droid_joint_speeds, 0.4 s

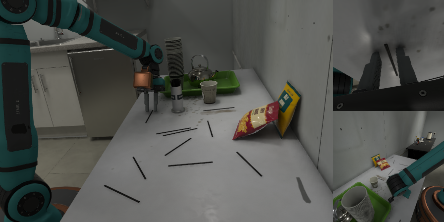R joints -71 8 114 -16 82 150, 297 480 16, 13 -47 -87, 96 28 0, 24. Camera 857 -414 431, -44 81 -38, 89 44 -11

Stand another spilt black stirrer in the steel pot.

[0.00, -0.01, 0.01, -0.01, -0.02, 0.01, 1.00]
